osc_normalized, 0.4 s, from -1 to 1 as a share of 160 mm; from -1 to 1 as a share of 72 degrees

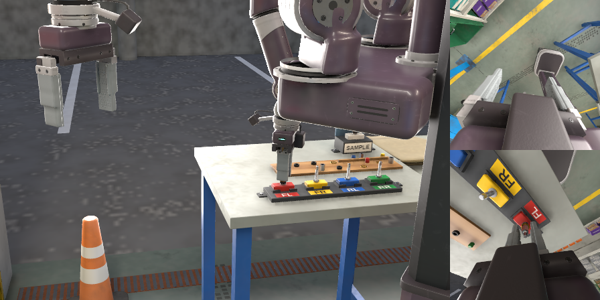R 285 -193 57, 0 0 -100, -25 97 0, 24. L 324 433 357, 0 0 -100, 0 -100 0, 94. Base. Camera -262 970 562, 50 -80 -33, -85 -53 1

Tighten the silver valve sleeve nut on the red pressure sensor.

[0.000, 0.000, -0.003, -0.001, 0.001, 0.656, 0.48, 0.000, 0.000, 0.000, 0.000, 0.000, 0.000, -1.00, 0.000, 0.000, 0.000]
